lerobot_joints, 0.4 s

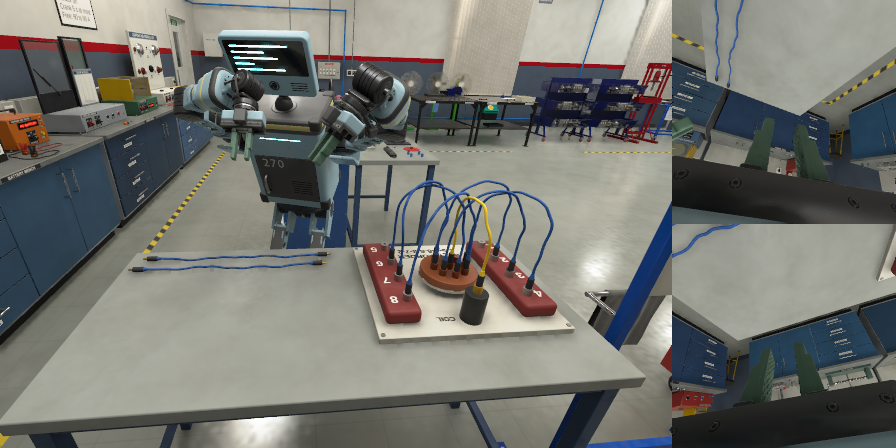R joints 137 2 -85 73 79 -83 60, 590 70 366, 61 13 -79, -21 98 0, 24. L joints 138 40 -90 51 121 -85 -39, 655 303 397, 35 -52 -78, 82 57 -1, 24. Torso joints 439. Base. Camera 1398 530 604, -88 -21 -44, -24 97 3
{"right_j1.pos": 137.2, "right_j2.pos": 2.1, "right_j3.pos": -85.1, "right_j4.pos": 72.8, "right_j5.pos": 78.6, "right_j6.pos": -83.2, "right_j7.pos": 60.3, "right_grip.pos": 22, "left_j1.pos": 137.9, "left_j2.pos": 39.9, "left_j3.pos": -90.4, "left_j4.pos": 50.8, "left_j5.pos": 121.3, "left_j6.pos": -84.5, "left_j7.pos": -38.6, "left_grip.pos": 22, "t1.pos": 439.1, "forward.pos": 0.0, "left.pos": 0.0, "turn_left.pos": 0.0}

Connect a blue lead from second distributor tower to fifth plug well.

{"right_j1.pos": 137.3, "right_j2.pos": 2.3, "right_j3.pos": -85.1, "right_j4.pos": 73.1, "right_j5.pos": 78.6, "right_j6.pos": -83.3, "right_j7.pos": 60.5, "right_grip.pos": 22, "left_j1.pos": 137.9, "left_j2.pos": 40.0, "left_j3.pos": -90.4, "left_j4.pos": 51.2, "left_j5.pos": 121.3, "left_j6.pos": -84.4, "left_j7.pos": -38.3, "left_grip.pos": 22, "t1.pos": 439.0, "forward.pos": -1.4, "left.pos": -2.4, "turn_left.pos": -0.9}
